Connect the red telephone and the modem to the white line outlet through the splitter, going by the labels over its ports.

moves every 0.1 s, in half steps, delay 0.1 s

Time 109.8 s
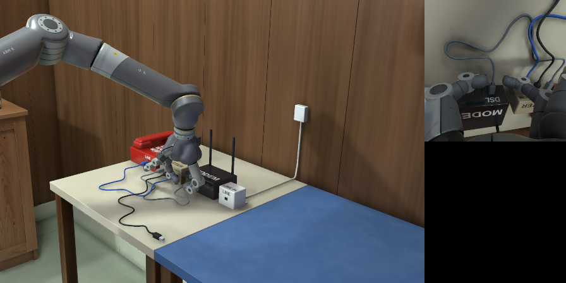C518 R479649596494598520427482566025t500475658i530625656m500523660r470625656e395539566

R479472442502514492500
R481482446502522485500e438472510
R483488449502526480500
R484492454502528480500
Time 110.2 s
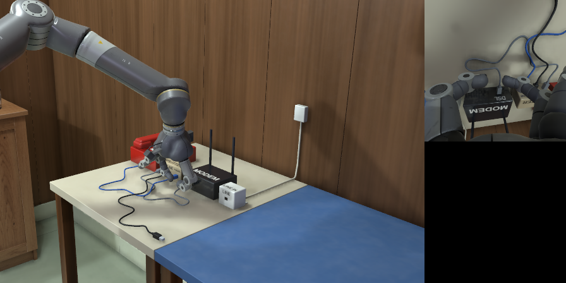C518 R475643584503597522434485573025t500475658i530625656m500523660r470625656e385531566

R484492451504530484500
R486494450505532485500
R487494447504532488500
R484496447506532494500
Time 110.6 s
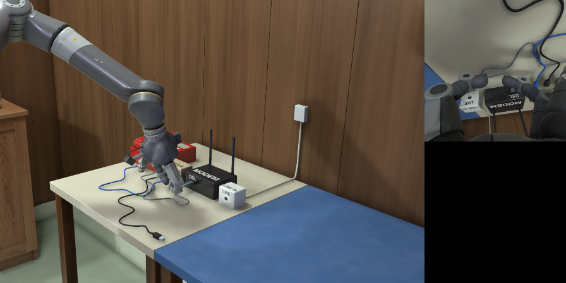C518 R472641573521595523451490586025t500475658i530625656m500523660r470625656e372526567

R483496445505534501500e484486496
R486498446506534506500
R485498448506534506500
R485498448506534506500
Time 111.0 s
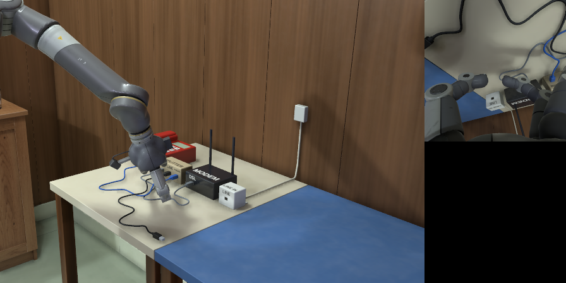C518 R469640561528594521475486596025t500475658i530625656m500523660r470625656e368522566

R485500448505532509500
R486502450505532509500e509490492
R490502452506534506500
R488502453506534506500
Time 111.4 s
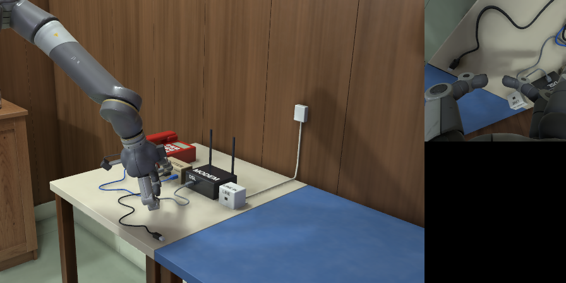C518 R465640550528594518501481598025t500475658i530625656m500523660r470625656e370518563

R487502456506534506500
R488502458508534505500
R489504462508534505500
R490506464508532505500e514492492
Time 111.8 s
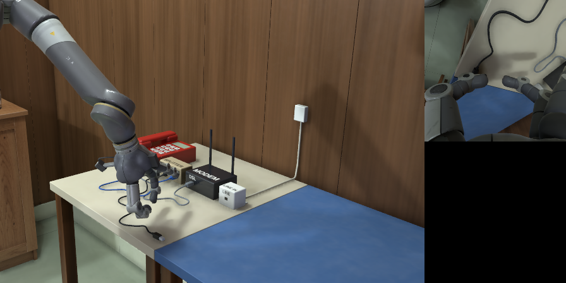C518 R463641540529594516528476593025t500475658i530625656m500523660r470625656e372514561

R493506469508530505500e515494493
R494506478508528505500e515492493
R496506486506522506500e513494494
R499504491504516502500
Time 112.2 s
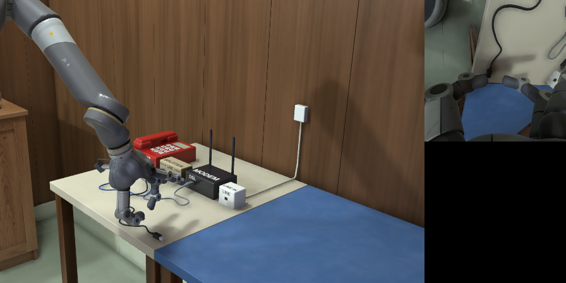C518 R461642533529595515550472582025t500475658i530625657m500523660r470625656e375512559

R501502497503510501500
hold
hold
R501506502499498505500t500503500m500496500
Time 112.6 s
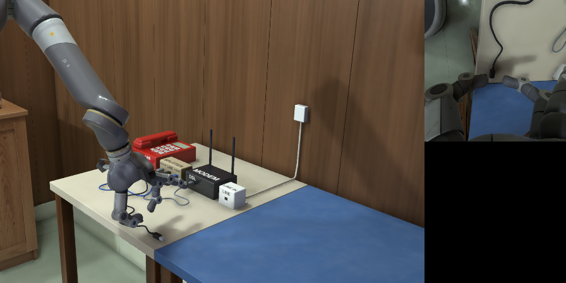C518 R461643532529595515557471577025t500475658i530625657m500523660r470625656e377512558

R504512502496496512500t500501500i500499501m500497499r500499501
R510520505494494518500t500506497i500496503m500489495r500494505
R515524505495494522500t500501499i500499500m500498499r500499501
R514528503495492522500t500506498i500498502m500492497r500496503
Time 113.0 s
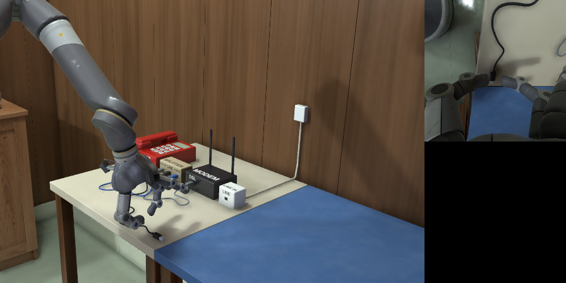C518 R462645533521597513557477579018t500477657i530624658m500518658r470623658e381513558

R511530503495494519500t500500502i500503498m500504503r500503498
R507528503497496511500
R504526502
R501524502t500499500
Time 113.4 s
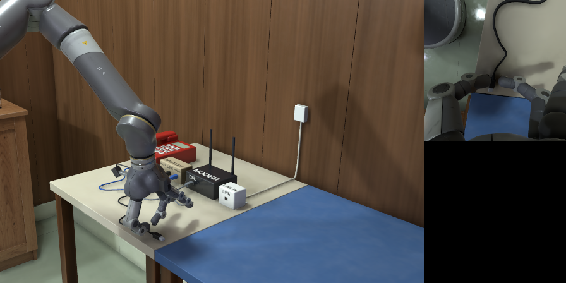C518 R464652533507599510556488582014t500479658i530624657m500517659r470624658e391519558

R501520502
R501512502500500500500
hold
Rt500500501
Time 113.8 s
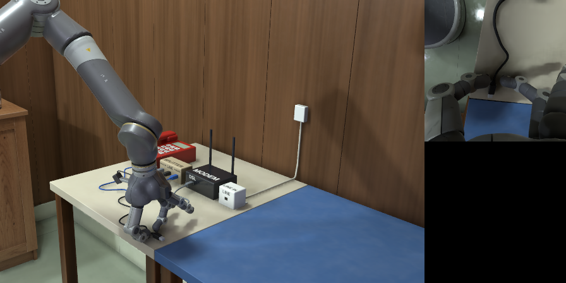C518 R464656534507599510556488582017t500479657i530624658m500519660r470625657e393522559

hold
Rt500504501m500496500
Rm500495500
Rt500504501m500495500
Rt500503501m500495500
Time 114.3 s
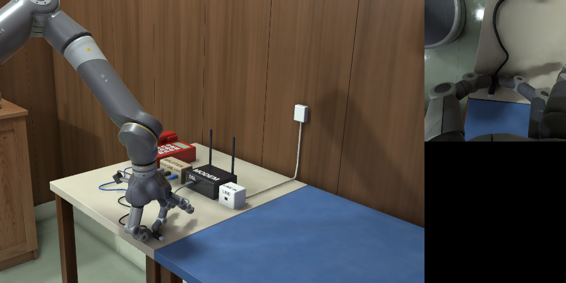C518 R464656534507599510556488582010t500482657i530624658m500515660r470625657e393522559

Rt500503500m500495500
Rt500503500m500495500
Rt500503500m500495500
Rt500504500
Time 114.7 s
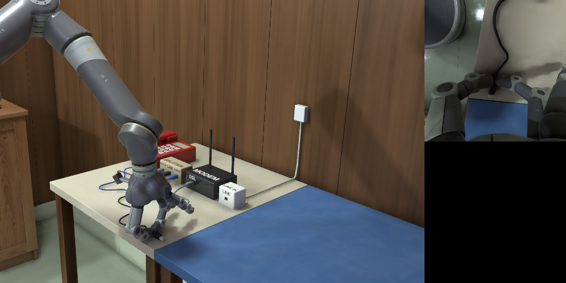C518 R464656534507599510556488582001t500486657i530624658m500510660r470625657e393522559

Rm500495500
R500500500t500499500m500498499
R501494502t500502498i500499500m500494496r500498502
R504480502t500503498i500498501m500494496r500497503e490492499
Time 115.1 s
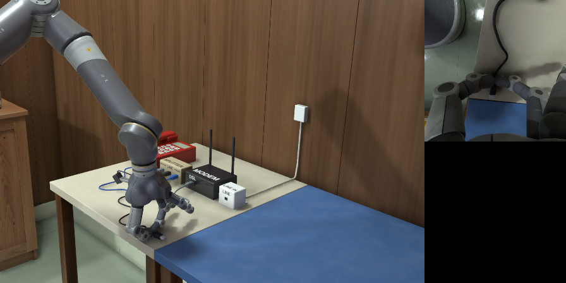C518 R464656534507599510556488582000t500486658i530624658m500508661r470625657e393522559

R508464505i500498501m500494497e485484498
R518454515501496497500i500501499r500497503
R529454525500490493500i500502498r500497503
R529466525501480486500i500502498
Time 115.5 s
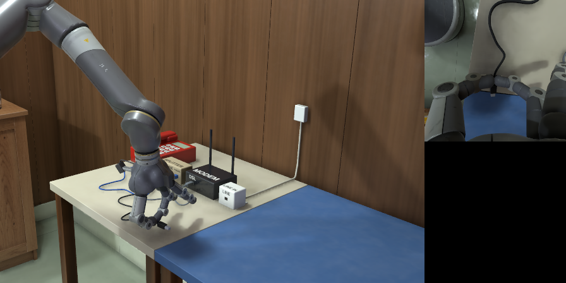C518 R467648536508599511553487584000t500487658i530616664m500507660r470621660e390519558

R525478522500474481500i500502498r500498502
R523486519501472478500
R524490520501472478500
R524492520498472480500e481510511
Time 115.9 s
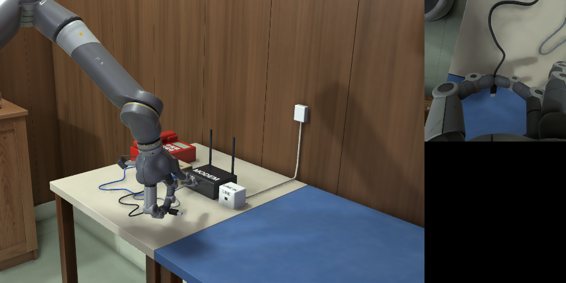C518 R473643541520597514533480592000t500487658i530613667m500507660r470618663e386516558

R524494520496470481500i500506495r500502498
R523498523495468484500
R527498521494470487500
R528500523491468489500
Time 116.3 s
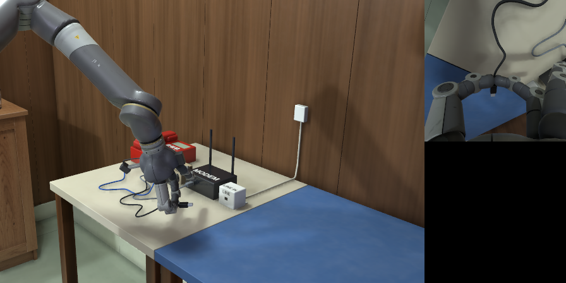C518 R479642546528594517508480598000t500487658i530614666m500507660r470616665e383519561

R528500523490468492500i500506495
R526502524491468494500r500505496e511524510
R527504521491466496500e514522508
R526504524492466502500e527522502
